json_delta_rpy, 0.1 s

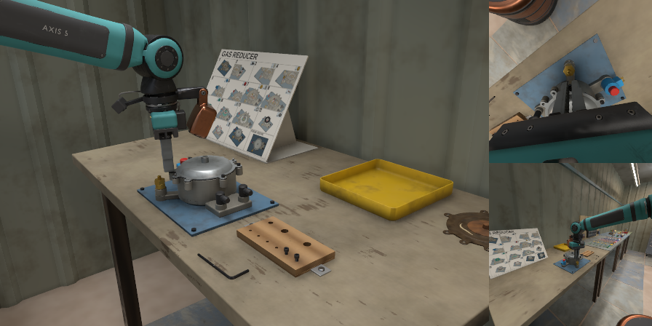R 636 -49 83, 0 0 -100, 47 88 0, 7. Base. Camera 194 -791 383, 62 70 -34, 74 -68 -5

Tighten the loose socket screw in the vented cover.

{"arm": {"rotation": {"roll": 0.1, "pitch": 0.0, "yaw": -5.8}, "grip": 0.04}}
